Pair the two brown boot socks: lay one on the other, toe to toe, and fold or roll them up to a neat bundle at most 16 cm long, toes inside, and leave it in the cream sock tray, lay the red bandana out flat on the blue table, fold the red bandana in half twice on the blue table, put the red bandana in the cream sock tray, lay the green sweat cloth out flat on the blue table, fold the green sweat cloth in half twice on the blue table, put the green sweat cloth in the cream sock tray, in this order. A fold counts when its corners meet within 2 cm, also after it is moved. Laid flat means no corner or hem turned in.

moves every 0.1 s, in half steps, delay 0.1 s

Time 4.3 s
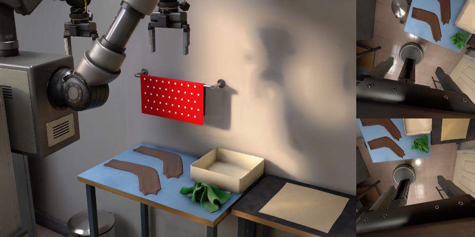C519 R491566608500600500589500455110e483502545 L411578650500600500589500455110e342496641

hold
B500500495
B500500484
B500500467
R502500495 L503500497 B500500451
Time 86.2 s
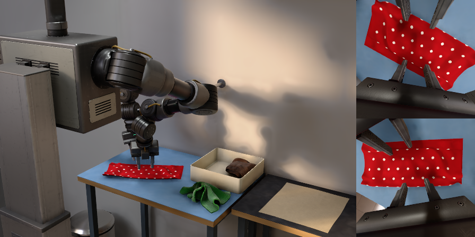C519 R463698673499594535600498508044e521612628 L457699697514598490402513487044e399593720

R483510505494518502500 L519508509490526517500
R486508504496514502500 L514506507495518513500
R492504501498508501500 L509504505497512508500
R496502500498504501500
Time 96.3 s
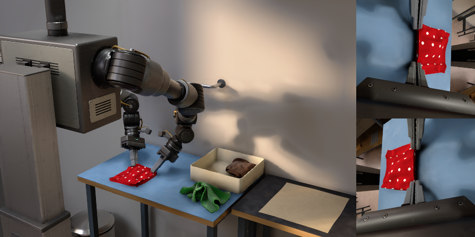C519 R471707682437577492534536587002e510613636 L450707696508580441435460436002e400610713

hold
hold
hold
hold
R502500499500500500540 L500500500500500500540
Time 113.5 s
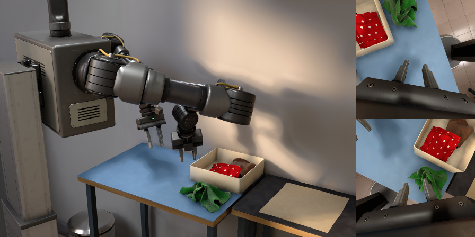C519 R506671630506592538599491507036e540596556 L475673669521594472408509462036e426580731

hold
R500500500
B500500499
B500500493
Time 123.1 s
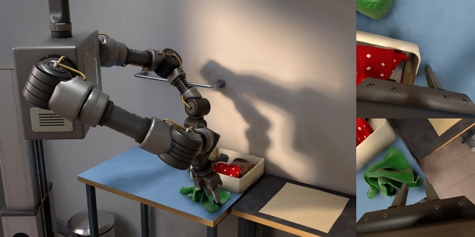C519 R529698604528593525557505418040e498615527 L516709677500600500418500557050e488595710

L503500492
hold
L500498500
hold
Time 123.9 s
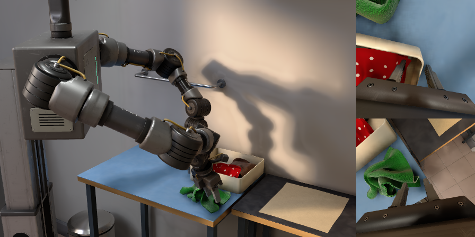C519 R529698604528593525557505418040e498615527 L516708676500600500418500557050e489595708

L493508505
hold
hold
hold
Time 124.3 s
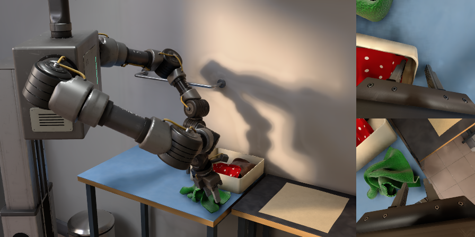C519 R529698604528593525557505418040e498615527 L515710677500600500418500557050e488595709

hold
L500502500
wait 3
L502502495
L505500491
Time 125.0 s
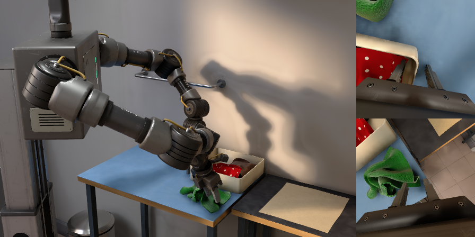C519 R529698604528593525557505418040e498615527 L515710677500600500418500557050e488595709

L508500488
L510500487
L509500490
L509500490
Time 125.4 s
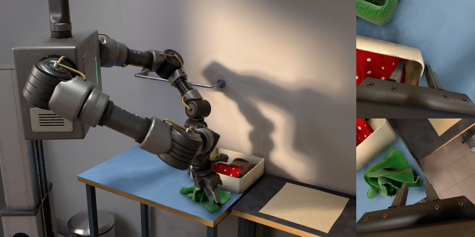C519 R529698604528593525557505418040e498615527 L517710674500600500418500557050e489596708

hold
hold
hold
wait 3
L499482498500500500493
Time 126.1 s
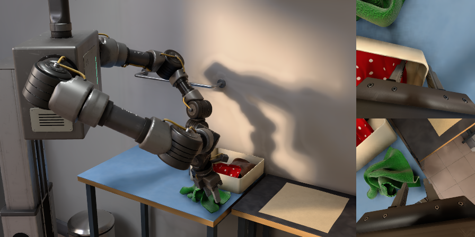C519 R529698604528593525557505418040e498615527 L518710673500600500418500557050e490596706

L499462498
L502442499
L500430500500500500495
L500426500
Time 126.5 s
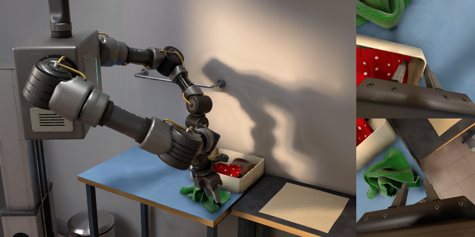C519 R529698604528593525557505418040e498615527 L518703673500600500418500557043e490591709

L500430494500498500500
L497448467504490498500e516466487
L493472436506482500500
L491492417507478497500
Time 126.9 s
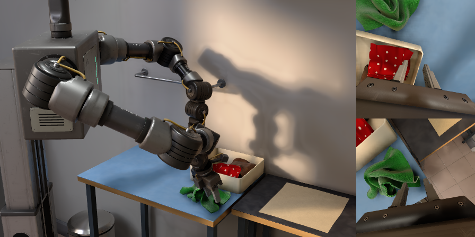C519 R529697604528593525557505418040e498615527 L517689671501600501416501554040e490583711

L489502416509478496500
L490506430507482497500
L492506451506486498500
L497502477
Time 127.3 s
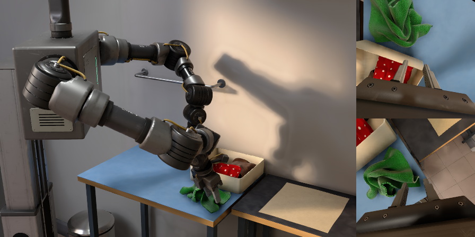C519 R529698604528593525557505418040e498615527 L516688654503600507409500541040e498585698

hold
hold
hold
L507498517498506501493
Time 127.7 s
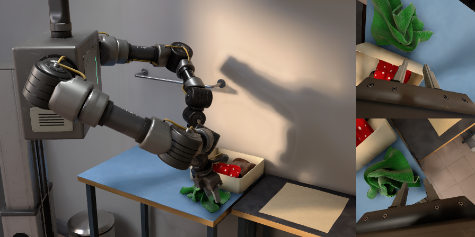C519 R529698604528593525557505418040e498615527 L515688651503600508408500538040e499586694

L512498534494512500500
L521496556489520500500
L526498567487524499493e464482565
L524518563488522498500
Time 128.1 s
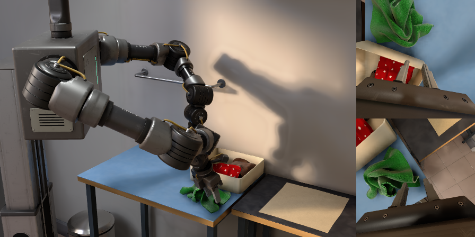C519 R529698604528593525557505418040e498615527 L518688657503600504411501546033e496585701

L517542545491518499493
L509562522
L505568507
L499566498
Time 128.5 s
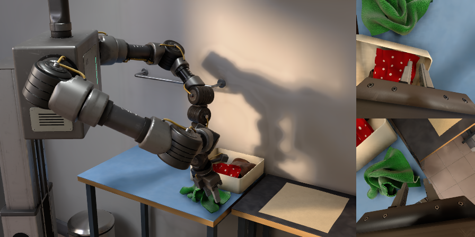C519 R529698604528593525557505418040e498615527 L522696668504600497417505556019e491587708

L497556499
L498544501
L498532501
L500516500
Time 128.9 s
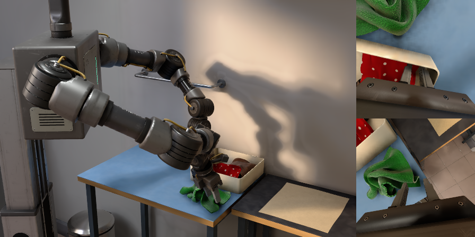C519 R529698604528593525557505418040e498615527 L522708668504600497417505556019e491596705

L501506497
hold
hold
hold
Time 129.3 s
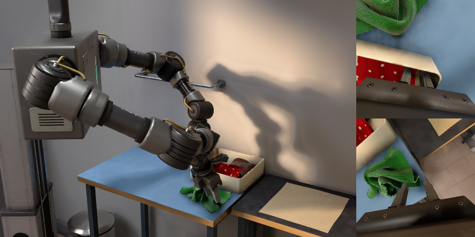C519 R529697604528593525557505418040e498615527 L522710668504600497417505556019e491597704

hold
L501502497500500500497
L503502497500500500508
L505502496
L505502496500500500497
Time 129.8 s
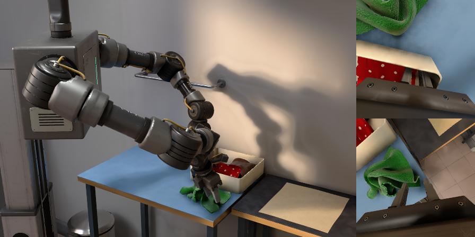C519 R529698604528593525557505418040e498615527 L522710667504600498417504556016e491597704

L505502496
L507502495
L506502498499500498497
L506502498
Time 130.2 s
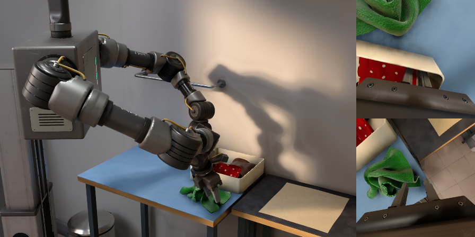C519 R529697604528593525557505418040e498615527 L523710667504600498417504556010e492597703

L504502498500500500497
L505502496
L504502498500500500497
hold
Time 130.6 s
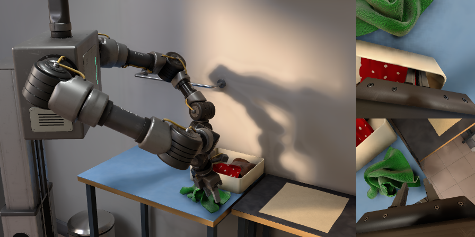C519 R529697604528593525557505418040e498615527 L523710666504600498418504556000e492597702

L500504500
hold
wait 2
L500486500
L500468500
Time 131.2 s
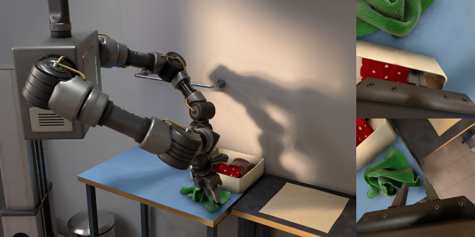C519 R529697604528593525557505418040e498615527 L523710666504600498418505556000e492598702

L500450500e501462517
L498438501e503454516
L500430500e500450520
L498434496e500456515
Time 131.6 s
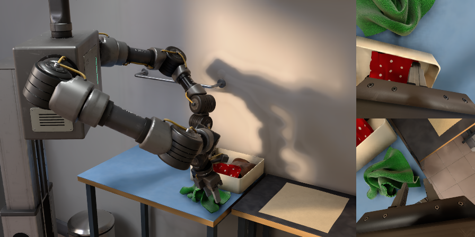C519 R529698604528593525557505418040e498615527 L523700666504600498418505556000e492591705

L493444479503492501500
L485458459507484501500
L479480439511478500500
L477498434511476500500
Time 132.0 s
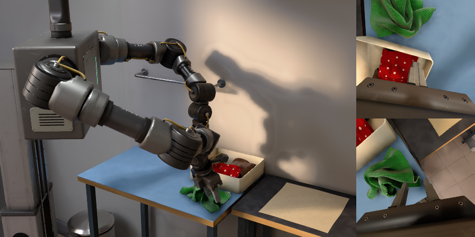C519 R529698604528593525557505418040e498615527 L522689662504600500414504552000e494584705

L478506442510480502500
L484504461507486501500
L491502480504492500500
hold
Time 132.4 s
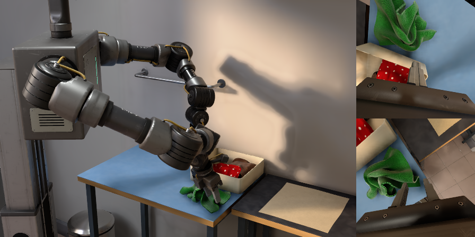C519 R529698604528593525557505418040e498615527 L518688651503600507408500539000e499586694

hold
hold
L515500489498500501540
L535500479495502504500
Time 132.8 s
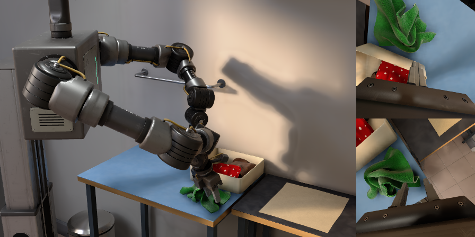C519 R529698604528593525557505418040e498615527 L517689650503600508407500538000e500586693

L557500465493502505500
L572502455492504506500e521498446
L582506446490504508500e525502425
L585512445490504508500
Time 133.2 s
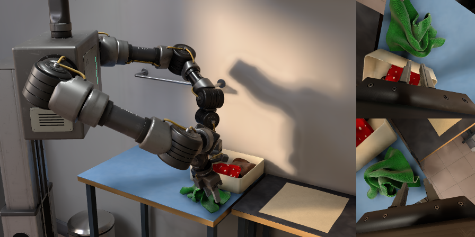C519 R529698604528593525557505418040e498615527 L528689644500600504408498539029e503587685

L577528450490502508500
L561544464492502506500
L540546477495502504500
L522538486496500502500
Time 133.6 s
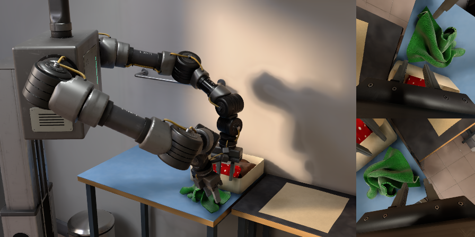C519 R529698604528593525557505418040e498615527 L544694633493600497409495542040e506592666

L511520495
L504506500
hold
hold
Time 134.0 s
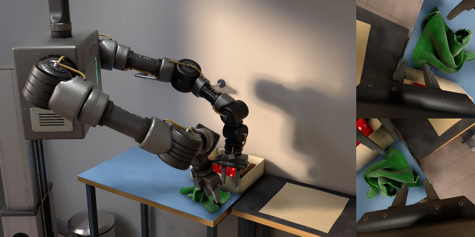C519 R529698604528593525557505418040e498615527 L547699632492600495409495542040e506597659

hold
R499516498 L498514501
R497532499 L498530501
R495542498 L498540501
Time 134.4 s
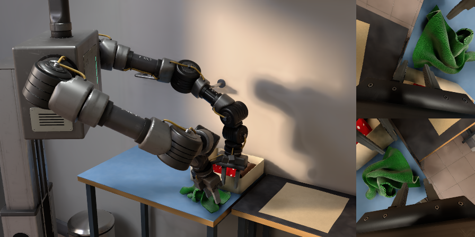C519 R529700604528593525557505418040e497616527 L547701632492600495409495542040e506597658

R497542497 L498538501
R497540499e492516506 L498538501
R496536500e492512508 L500532500
R498520501 L500518500
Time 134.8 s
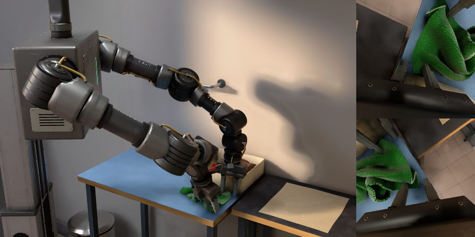C519 R528708604528593525557505418040e495620529 L546709632492600495409495542040e504604653

L500506500
hold
hold
R500502500500500500497 L500504500501500502497
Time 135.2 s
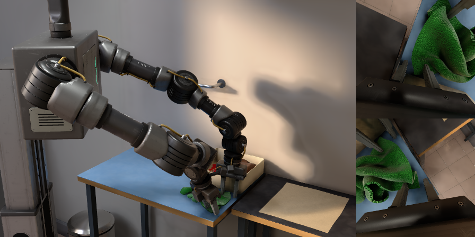C519 R528710604528592526557505418040e494621529 L547710632492600496409495542040e503606651

hold
hold
R500502500498500501497 L500504500499500498497
hold
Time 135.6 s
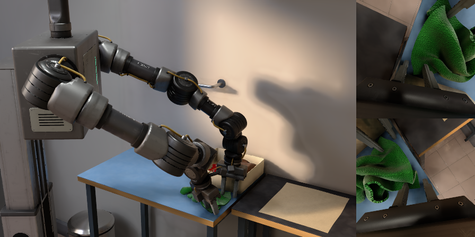C519 R528710604528592526557506418035e494621529 L546710632492600496409494542034e503606649

R502502499500500500497 L500504500500500500497
hold
R501504497500500500497 L500504500500500500497
hold
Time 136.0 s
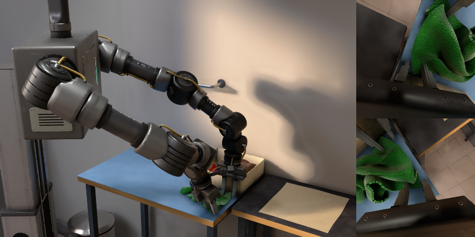C519 R528710604528592526557506418029e494621529 L546710632492600496409494542028e503606649

R501502497498500501497 L500504500499500498497
hold
R502504499498500501497 L500506500500500500497
hold
